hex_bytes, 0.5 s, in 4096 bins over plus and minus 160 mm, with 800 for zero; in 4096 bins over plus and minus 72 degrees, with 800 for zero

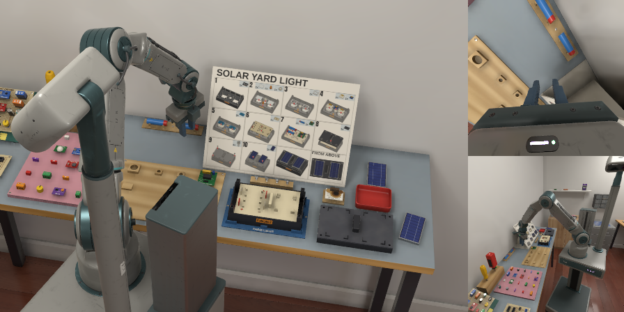R -98 1355 1552, 3 98 18, 67 -15 73, 26. Base. Camera 1453, 2 69 73, 100 -3 0

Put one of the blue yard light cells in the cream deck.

D8084D8EB79B8285C3C2F800800800
